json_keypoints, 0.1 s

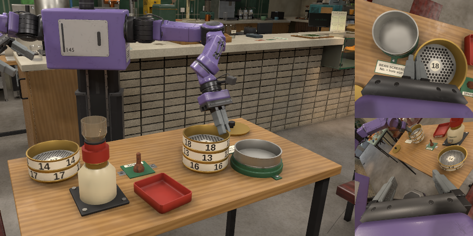R 487 -112 281, 2 85 -52, 92 -22 -33, 94. L 576 529 101, 46 29 -84, 52 -85 -1, 6. Base. Camera 1564 365 491, -94 2 -34, 1 100 2
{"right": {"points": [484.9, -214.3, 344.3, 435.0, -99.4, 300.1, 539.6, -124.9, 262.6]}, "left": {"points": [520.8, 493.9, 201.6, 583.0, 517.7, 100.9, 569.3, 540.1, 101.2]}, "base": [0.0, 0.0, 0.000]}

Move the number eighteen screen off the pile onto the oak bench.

{"right": {"points": [484.7, -214.4, 344.4, 434.8, -99.5, 300.2, 539.4, -125.1, 262.7]}, "left": {"points": [520.7, 494.0, 220.5, 581.5, 520.3, 120.0, 570.9, 537.7, 120.1]}, "base": [0.1, 0.0, 0.000]}
